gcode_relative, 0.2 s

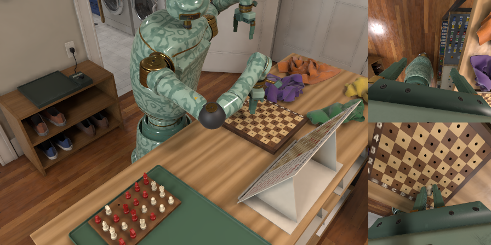R 492 -72 854, -1 -2 -100, 51 -86 1, 16. L 263 428 946, 0 0 -100, 89 -46 0, 110. Base. Camera 742 -1084 1630, -38 67 -64, 88 47 -3

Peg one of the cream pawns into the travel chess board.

T1 G91 G1 X7.6 Y46.2 Z-4.4 A0.0 B0.0 C0.0 S0.4
